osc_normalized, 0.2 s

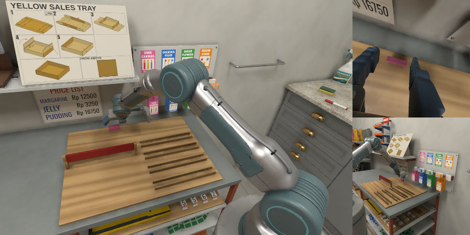R 823 194 878, 64 -10 -76, -16 -99 0, 70. Base. Camera -42 404 1507, 69 -45 -57, -50 -86 7

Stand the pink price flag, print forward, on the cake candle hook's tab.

[0.036, 0.022, -0.131, 0.000, 0.000, 0.000, -0.55, 0.000, 0.000, 0.000]
